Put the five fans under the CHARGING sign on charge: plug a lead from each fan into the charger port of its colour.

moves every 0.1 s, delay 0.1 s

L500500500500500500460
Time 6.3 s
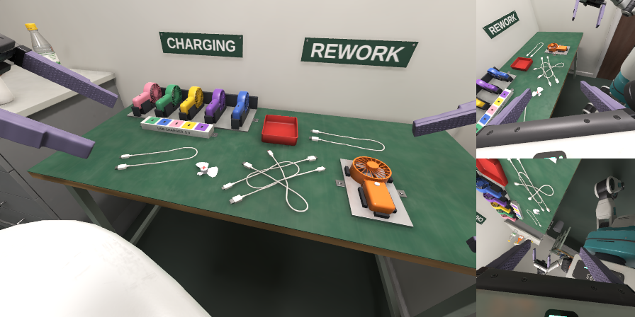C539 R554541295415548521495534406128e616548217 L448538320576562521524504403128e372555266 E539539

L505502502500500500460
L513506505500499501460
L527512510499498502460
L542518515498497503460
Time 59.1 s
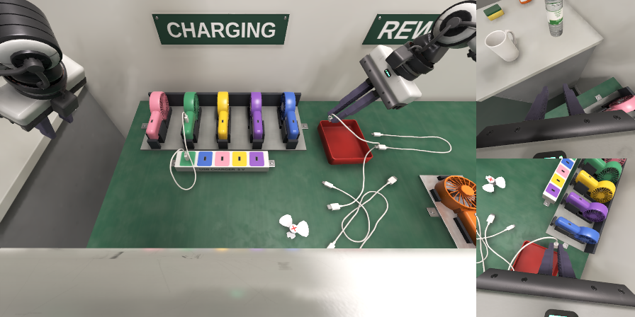C558 R557604352453588507479481596011e620537279 L398589326445582519533500594038e373529270 E500558

R456495511484513523500e482516520
R461504510485511521500e483521516
R475512506490507515500
R489516503496503507500
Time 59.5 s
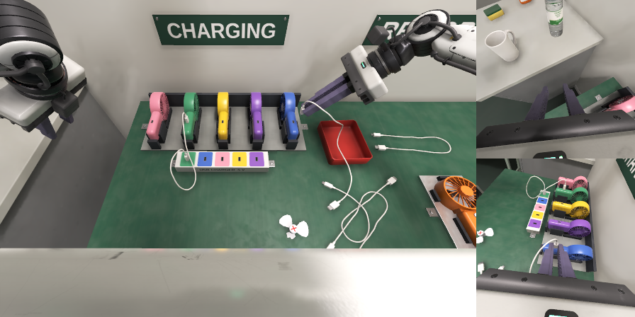C558 R541605356430572499498499600011e612544287 L398589326445582519533500594038e373529270 E500558

R496510501499501503500
R499504500
hold
hold
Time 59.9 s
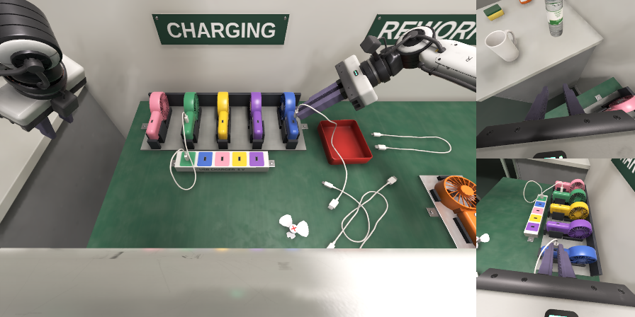C558 R539608356428570499499500600011e611546287 L398588326445582519533500594038e373529270 E500558

hold
hold
hold
hold
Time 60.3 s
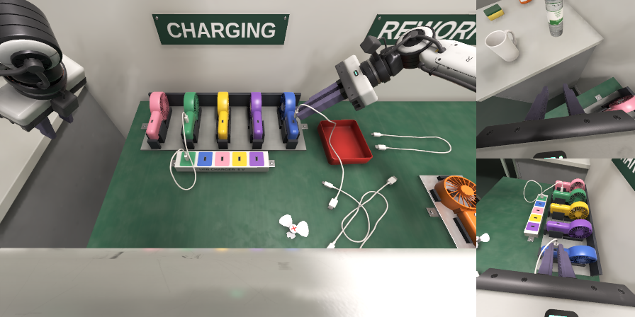C558 R540608356429570499499500600011e612546287 L398588326445582519533500594038e373529270 E500558

hold
R500503500500500499500
R500507500
R500507500
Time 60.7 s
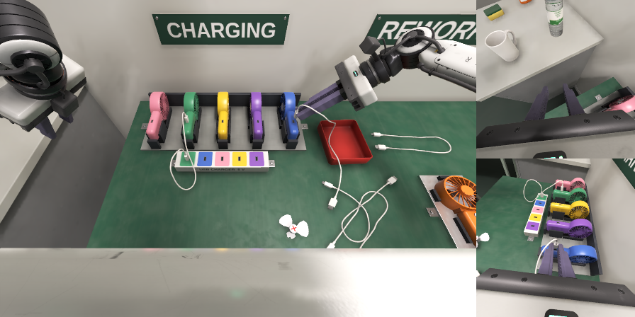C558 R540609356429571499499500600011e611547287 L398588326445582519533500594038e373529270 E500558

R500506500
R500506500
R500506500
R500507500
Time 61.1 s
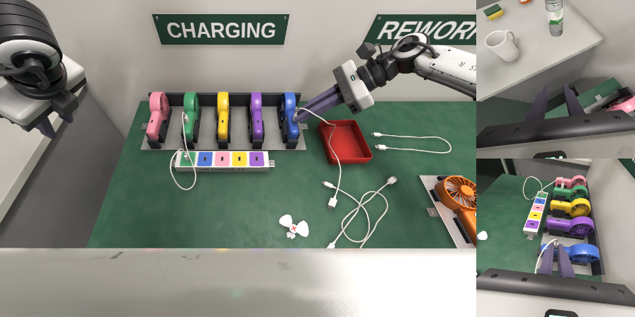C558 R539611356429570499499500600011e611548287 L398588326445582519533500594038e373529270 E500558

R501509500
R501511500
R501514500
R501515500
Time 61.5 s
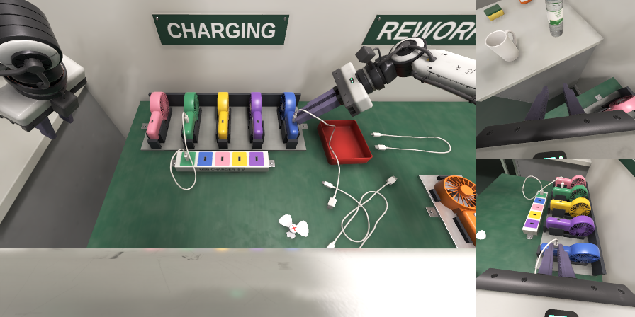C558 R539613357428569499498500600011e610549288 L398588326445582519533500594038e373529271 E500558

R501517499
hold
hold
hold
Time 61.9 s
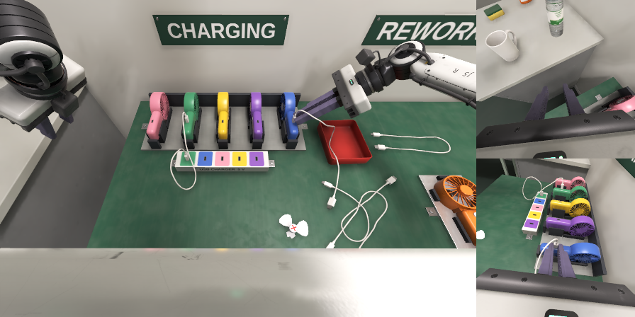C558 R539613357427568499498499600011e610550288 L398588326445582519533500594038e373529271 E500558

hold
hold
R501512499
R501508499
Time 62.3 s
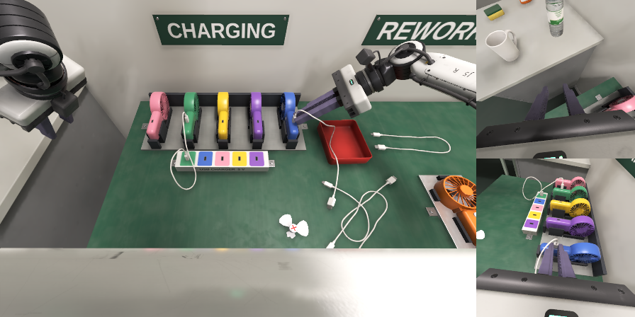C558 R539613357427568499499499600011e610550288 L398588326445582519533500594038e373529271 E500558

R501503499
R501499499
R501499499500500498500
hold
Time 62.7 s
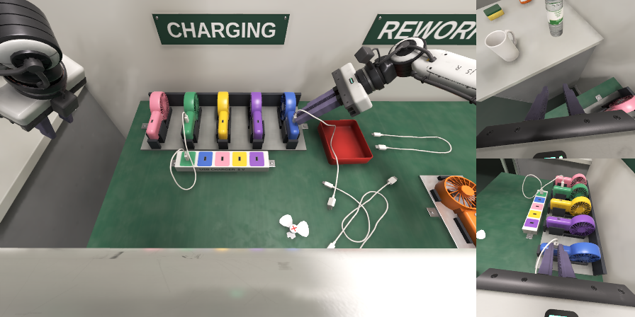C558 R539613356429571499499500600011e611548287 L398588326445582519533500594038e373529270 E500558

R501499500
hold
R501499500500500500527
hold
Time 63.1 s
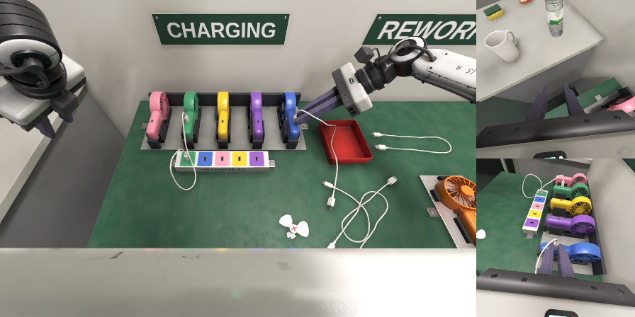C558 R540613356429571499499500600011e611548287 L398588326445582519533500594038e373529270 E500558

hold
hold
hold
hold
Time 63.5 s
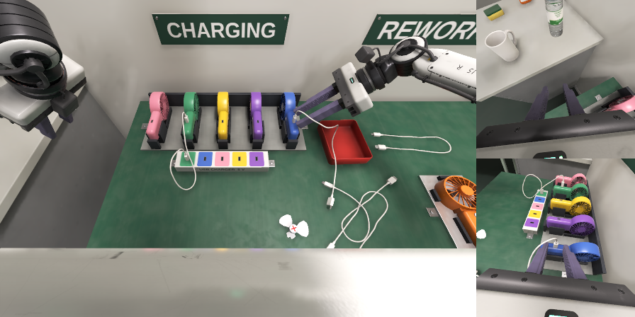C558 R540613356429571499499500600038e611548287 L398588326445582519533500594038e373529270 E500558

hold
hold
hold
hold
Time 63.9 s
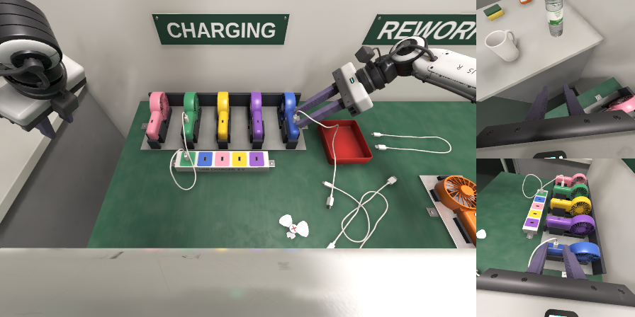C558 R540613356429571499499500600038e611548287 L398588326445582519533500594038e373529270 E500558

hold
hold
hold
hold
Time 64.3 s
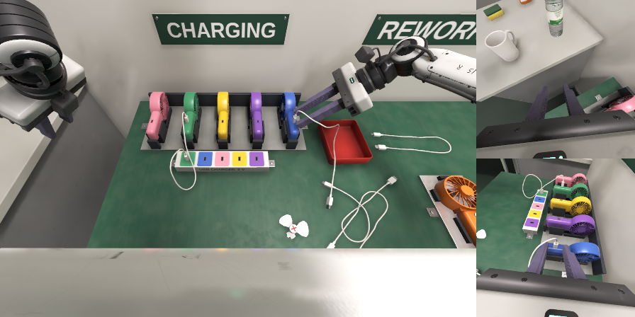C558 R540613356429571499499500600038e611548287 L398588326445582519533500594038e373529270 E500558

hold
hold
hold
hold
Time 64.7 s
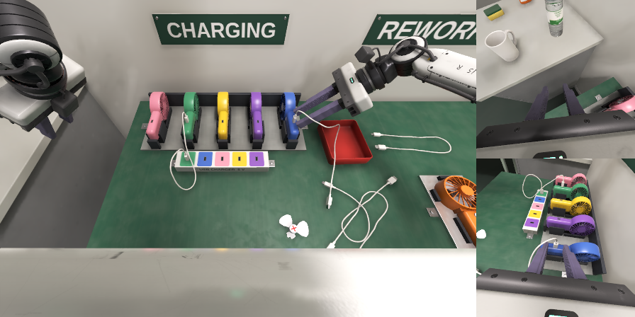C558 R540613356429571499499500600038e611548287 L398588326445582519533500594038e373529270 E500558

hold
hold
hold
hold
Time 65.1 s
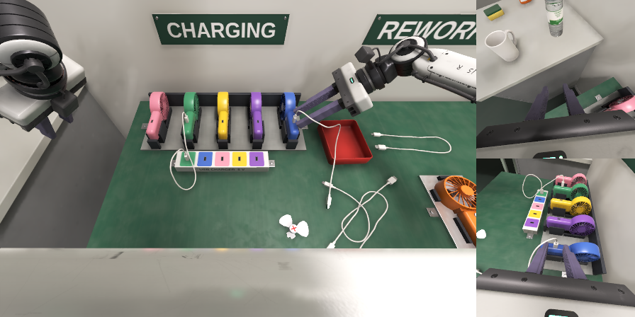C558 R540613356429571499499500600038e611548287 L398588326445582519533500594038e373529270 E500558

R501499500
R505493500
R512485500
R521473500502497500500
R527466500505492499500
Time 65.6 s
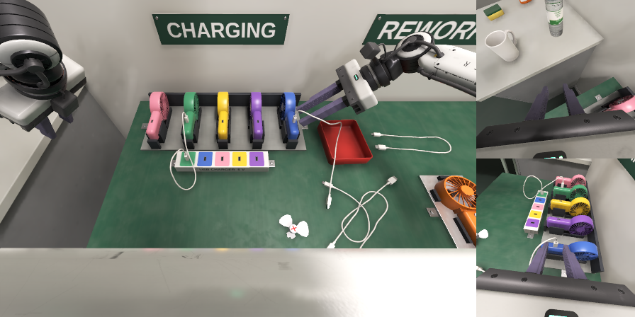C558 R543608356429571499498499600038e613545286 L398588326445582519533500594038e373529270 E500558

R523473499511483498500
R515483497516476498500
R511489494517472499500
R510492491517471499500
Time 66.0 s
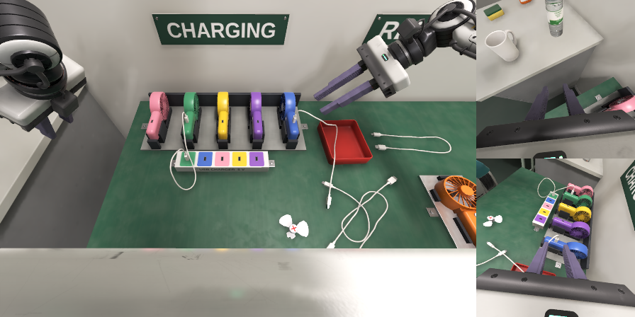C558 R552597355432573493471481594038e613542287 L398588326445582519533500594038e373529270 E500558

R507497488517471500500
R505502484517471501500
R503505483517471502500
R502506483516471503500
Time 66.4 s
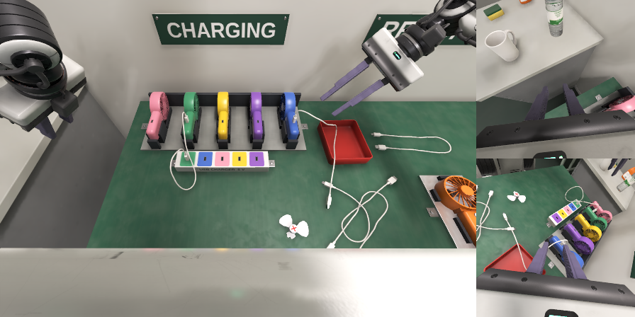C558 R555597350437576484435460564038e612542287 L398588326445582519533500594038e373529270 E500558

R501507483515471503500
R501507483515471504500
R501506483515471505500
R502506483515470505500e501500499
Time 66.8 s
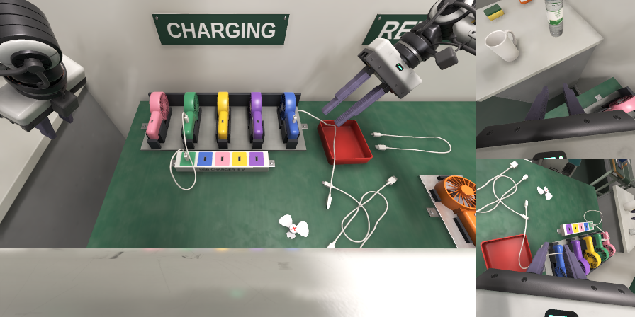C558 R556600342441577474419445520038e613544286 L398588326445582519533500594038e373529270 E500558

R501506483514470506500
R501505483513470507500
R501506483513470508500
R501506484513470508500
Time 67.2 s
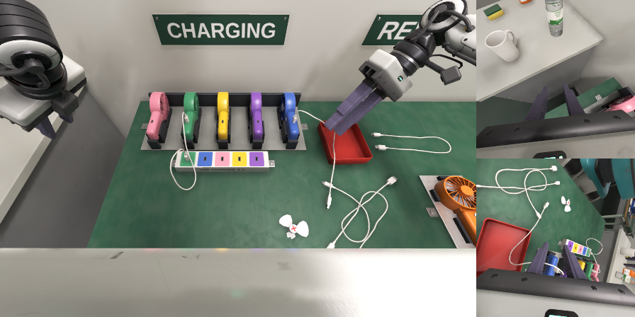C558 R557602335448578466427438471038e613545286 L398589326445582519533500594038e373529270 E500558

R501506484512470509500
R501506483511470510500
R501506483511471510500
R502506483510471511500
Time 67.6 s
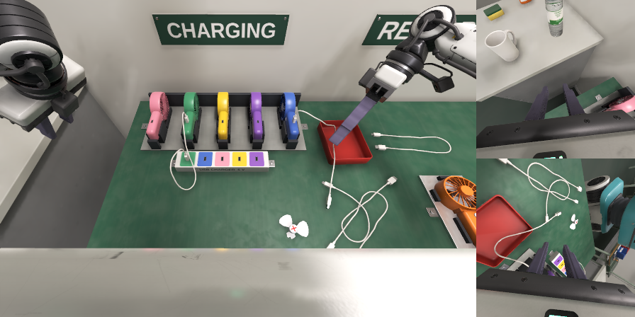C558 R557605327454578457458439433038e613548285 L398589326445582519533500594038e373529270 E500558

R502505483510470512500
R501505484509470512500
R502506484508471513500
R501506484508471514500
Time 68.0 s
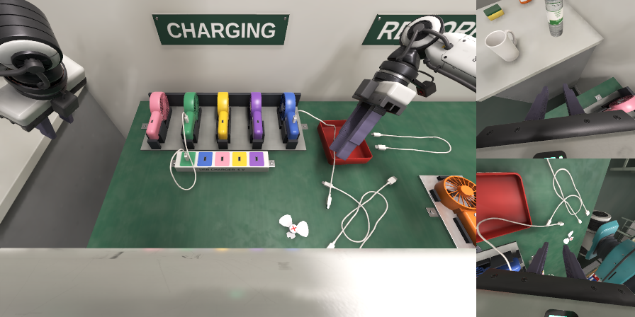C558 R558607320461577449503446416038e613550285 L398589326445582519533500594038e373529270 E500558

R502505483508470514500
R502506484507471515500e500502499
R501508485506471516500
R501510487506471516500
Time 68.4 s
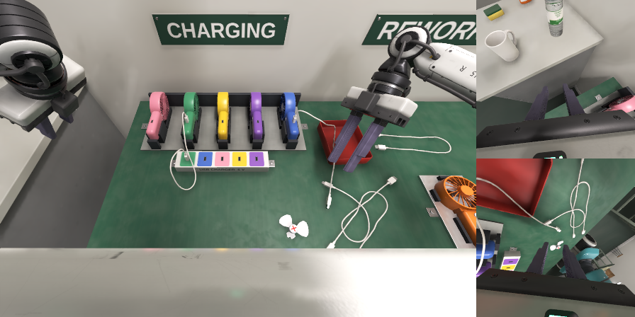C558 R559610313468575442551462423038e612552285 L398589326445582519533500594038e373529270 E500558

R501512489505471516500e494502505
R501513491504472517500e493501506
R500514493504473517500e492501507
R501515493503475516500e492501507
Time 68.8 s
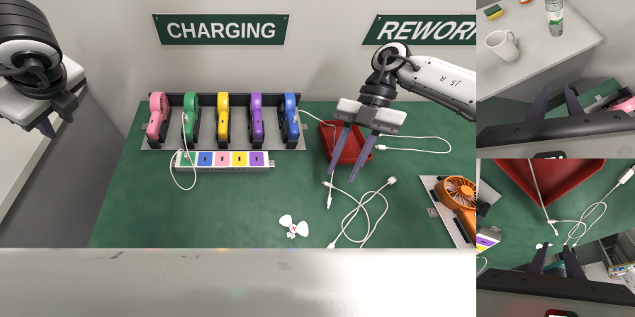C558 R559615308476572435586484451038e609553287 L398589326445582519533500594038e373529270 E500558

R501513496502482512500
R500511497502489507500
R500507498501495503500
hold
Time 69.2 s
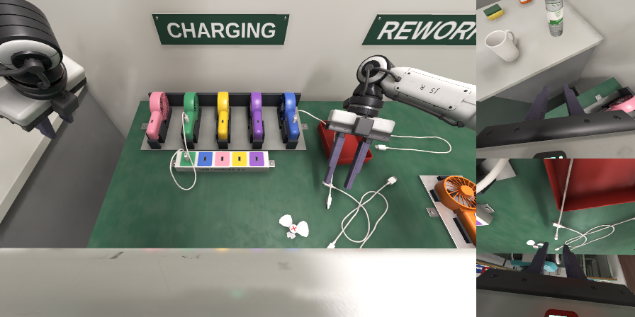C558 R560621306481571432596500473038e607555288 L398589326445582519533500594038e373529270 E500558

hold
hold
R499503498503500499491
R498506495507501498500
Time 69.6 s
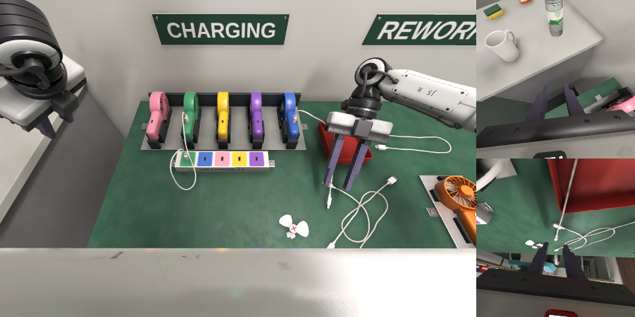C558 R560622306481572433596500473038e608555288 L398589326445582519533500594038e373529270 E500558

R497509491510501497500
R497512490512501496500
R497514491512501497500
R497515493510501498500
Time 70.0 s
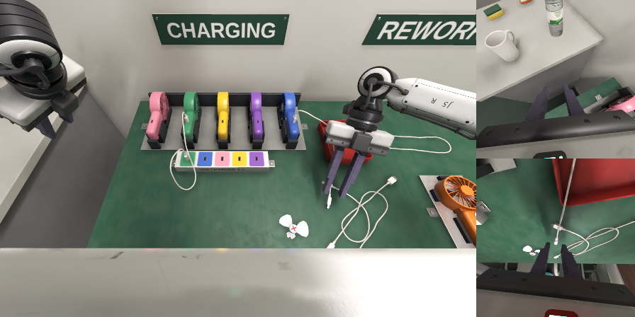C558 R558627302484583446596500472029e615554282 L398589326445582519533500594038e373529270 E500558

R498514495506501498500
R499511497
hold
hold
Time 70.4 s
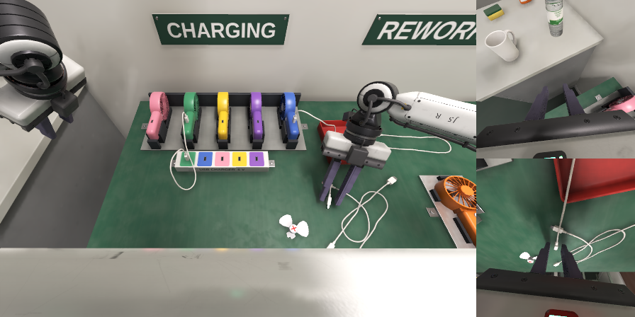C558 R558631301485586451596500471029e616554280 L398589326445582519533500594038e373529270 E500558

R500500500
R500500500500500500471
hold
hold
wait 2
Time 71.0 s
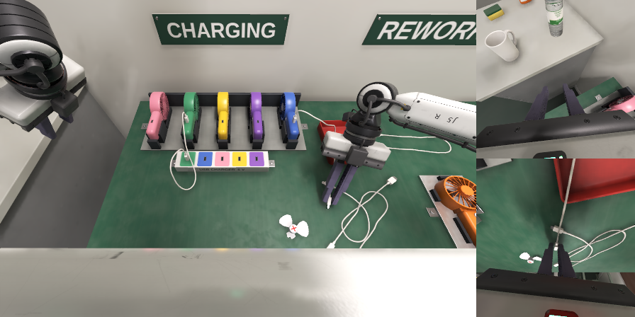C558 R558631301485586451596500471008e616554280 L398589326445582519533500594038e373529270 E500558

hold
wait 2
R500491500
R498480501502500500500
R492466504508499501500
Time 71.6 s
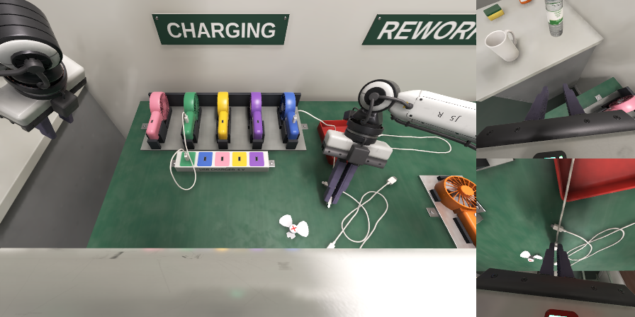C558 R557627301485587452596500471008e617553279 L398589326445582519533500594038e373529270 E500558

R485455507513498501500
R475451511517497500500
R466454513518497499500e495479512
R458461515519497499500
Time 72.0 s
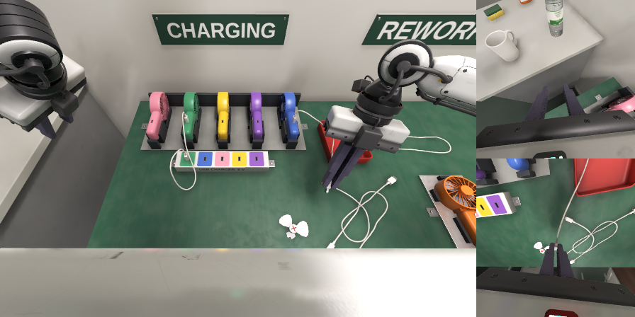C558 R547607305487596474597507476008e618544281 L398588326445582519533500594038e373529270 E500558

R452469517519497499500
R446478518519496499500
R443485519520496499500
R442492519520496499500
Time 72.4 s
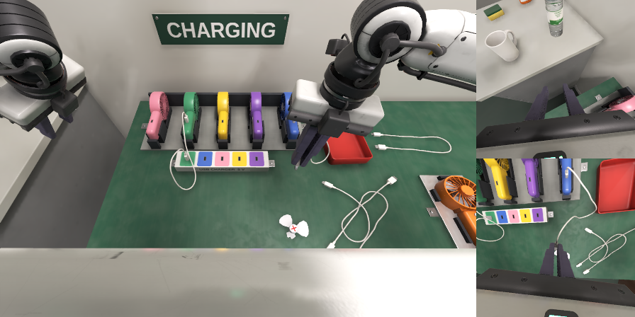C558 R524596312490599503598511484008e604539294 L398588326445582519533500594038e373529270 E500558

R442496519520497498500
R441499519520497497500
R441501519520497497500
R442502519520496497500
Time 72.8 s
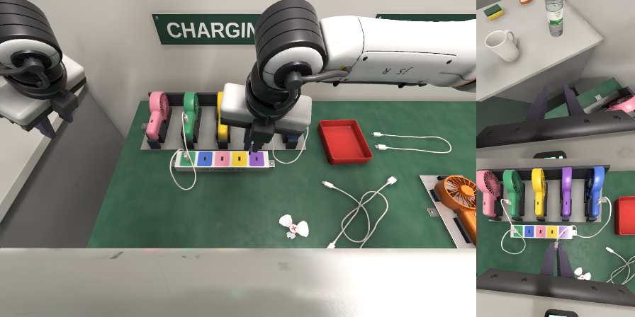C558 R501595319493596528599510491008e585537304 L398588326445582519533500594038e373529270 E500558

R443505519520496497500
R448515518520497496500
R456526516519497495500
R475539511519497495500
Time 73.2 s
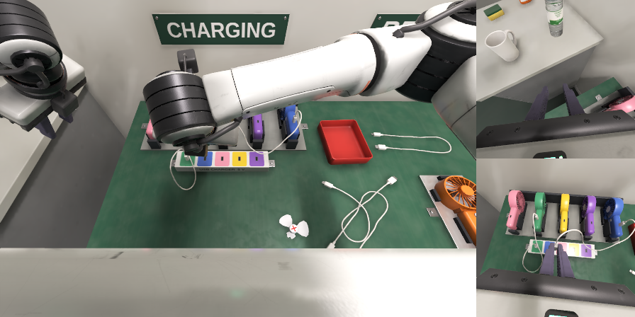C558 R475601327497582557600505499008e550537308 L398588326445582519533500594038e373529270 E500558

R493547507517498496500
R501541503511499497500
R502527501504499498500
R501513501
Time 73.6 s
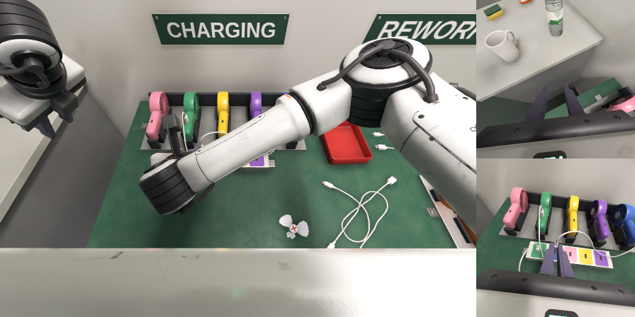C558 R473617329499571571600500501008e540545306 L398588326445582519533500594038e373529270 E500558

R501505500500500500500
hold
R501500500
R501500500
R501504500
